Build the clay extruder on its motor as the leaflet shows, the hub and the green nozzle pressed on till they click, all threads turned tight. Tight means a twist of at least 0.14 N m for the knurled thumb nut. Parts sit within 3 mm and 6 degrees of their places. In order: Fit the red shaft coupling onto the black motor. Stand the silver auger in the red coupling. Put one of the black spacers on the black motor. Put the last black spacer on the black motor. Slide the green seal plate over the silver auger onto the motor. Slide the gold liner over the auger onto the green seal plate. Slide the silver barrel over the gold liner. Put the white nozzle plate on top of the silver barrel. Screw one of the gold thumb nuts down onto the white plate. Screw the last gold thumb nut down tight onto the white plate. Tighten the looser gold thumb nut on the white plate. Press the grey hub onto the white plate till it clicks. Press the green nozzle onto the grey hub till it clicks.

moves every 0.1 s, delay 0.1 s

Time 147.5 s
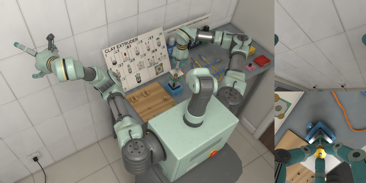C551 R565766511500600500559500420017t500484646i515508647m485508646e630702483 L403674433431535563568502573142t500582647i571459647m429459647e473708426

R500499499500573500500
R499498499500573500500
R499498499500573500500
R499499499500573500500
R500499499501573500500
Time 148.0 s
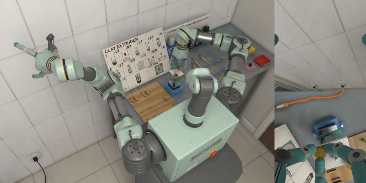C551 R565766511500600500454500411017t500484646i515508647m485508646e630706483 L402674433431535563568502573142t500582647i571459647m429459647e473708426

R500499498501573500500
R500498498501573500500e496510501
R500499499500573500500
R500499499500571500500t500505498i492498496m505496497
R500499499500557500500t500502499i497499499m502498499
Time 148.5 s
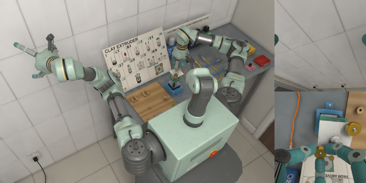C551 R565766511500600500401500514017t500484646i514508647m485508646e629712482 L402674433431535563568502573142t500582647i571459647m429459647e473708426

R500498498500540500500t500499500i501500500m499500500
R500499499500521500500t500498500i502501500m498501500
Rt500497500i502502500m497501500
Rm498501500
R499498498m499500500
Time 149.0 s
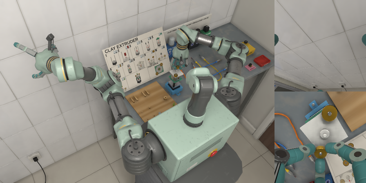C551 R565766511500600500418500557022t500482647i517509647m484509646e629714482 L402674433431535563568502573142t500582647i571459647m429459647e473708426

hold
Rm500501500
R500498498m500501500
hold
R500498498
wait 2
R500495498500476500500
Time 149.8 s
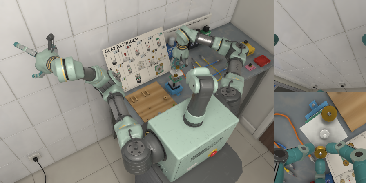C551 R565766511500600500418500557024t500480647i517510647m482510646e629714482 L402674433431535563568502573142t500582647i571459647m429459647e473708426

R500493498500451500500
R500493498500432500500
R500496498500428500500
R500497498500428500500
R500498498500428500500
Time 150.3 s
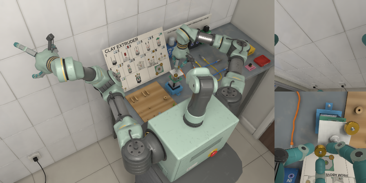C551 R565765511500600500402500481024t500480647i517510647m482510646e630710482 L402674433431535563568502573142t500582647i571459647m429459647e473708426

R500498498500428500500
R500499499500428500500
R499498499500428500500
R500498499500428500500
R499498498500428500500
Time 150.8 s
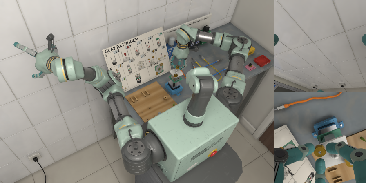C551 R565765511500600500483500401024t500480647i517510647m482510646e630704483 L402674433431535563568502573142t500582647i571459647m429459647e473708426

R500498498500428500500
R500498498500428500500
R500499498500428500500e497488501 Le498503499
R500499498500428500500
R499498498500427500500
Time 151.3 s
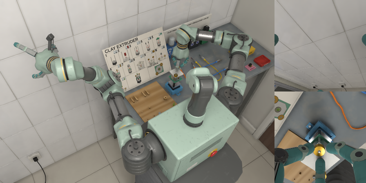C551 R565765511500600500573500432024t500480647i517510647m482510646e630701483 L402674433431535563568502573142t500582647i571459647m429459647e473708426

R499498499500427500500
R499498499500428500500
R500498499500428500500
R500498498500428500500
R500498498500428500500
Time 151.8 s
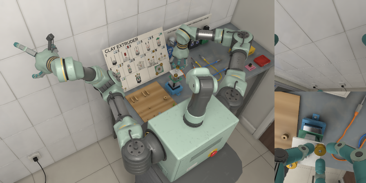C551 R565765511500600500589500546024t500480647i517510647m482510646e629696482 L402674433431535563568502573142t500582647i571459647m429459647e473708426

R500498498500428500500
R500499498500428500500
R499499498500427500500
R499498498500428500500
R500498499500430500500
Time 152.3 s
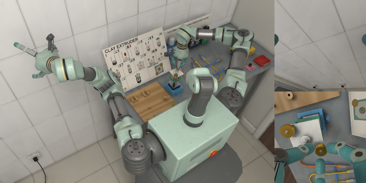C551 R565765511500600500499500600024t500480647i517510647m482510646e629693482 L402674433431535563568502573142t500582647i571459647m429459647e473708426

R500500499500441500500
R500504499500456500500t500504500i495498500m503498500
R500503498500475500500t500505500i495497500m504498500
R500501498500490500500t500505500i495497499m504498500
Rt500501500i498498499m501500500
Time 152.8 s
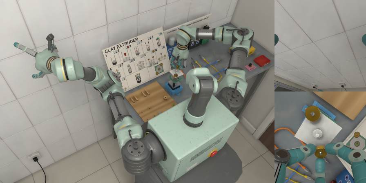C551 R565766511500600500442500581019t500483647i515509648m484509647e629692482 L402674433431535563568502573142t500582647i571459647m429459647e473708426

Rt500503498i494496496m505497497
Rt500506496i490493494m509495495
Rt500509496i487492493m511494494
Rt500507497i489493495m509495496
R500498498500504500500t500505498i491494496m507496497
R500498498500525500500
R500499499500549500500
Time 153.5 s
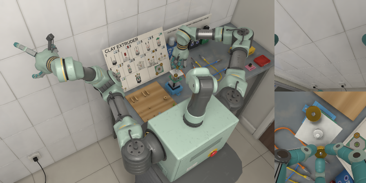C551 R565766511500600500442500582017t500485646i514509647m485508646e629692482 L402674433431535563568502573142t500582647i571459647m429459647e473708426

R500499499500566500500
R500499498500572499500e497506502
R500499498500573500500t500506497i489495494m507495496
R500499498500573500500t500507497i487495494m508494496
R500499498500573500500t500508497i486495494m509493495
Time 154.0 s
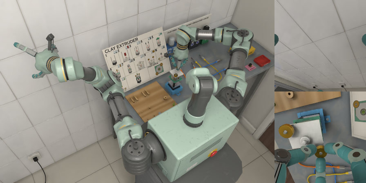C551 R565766511500600500529500596017t500484646i515508647m486509646e629694483 L402674433431535563568502573142t500582647i571459647m429459647e473708426

R500498498500573500500
R500499498500573500500
R500499498501573500500
R500499498500573500500
R500499498500573500500
